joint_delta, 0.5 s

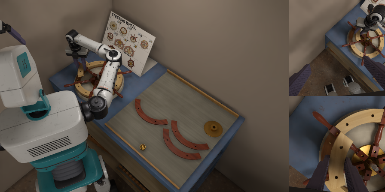R joints 94 37 -90 74 -87 94 69, 558 -246 122, -1 0 -100, -54 -84 1, 35. L joints 142 19 -85 67 -55 105 -131, 417 52 529, 27 -25 -93, -23 -95 19, 128. Torso joints 363. Base. Camera -639 -185 1311, 55 -24 -80, -39 -92 0

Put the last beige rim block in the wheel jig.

R468446489466479460549465 L500501500501500500500500 B500500500
